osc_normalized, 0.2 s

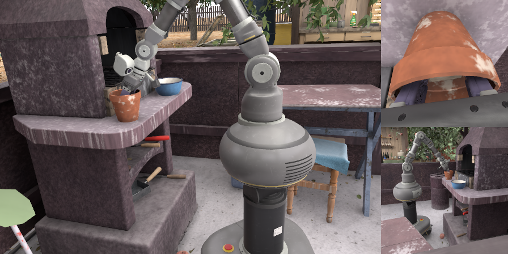R 351 404 609, 31 39 -87, -78 62 0, 54. Camera -798 698 918, 84 -42 -35, -46 -88 -6

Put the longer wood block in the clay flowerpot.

[0.000, 0.000, 0.000, 0.000, 0.000, 0.000, -0.37]
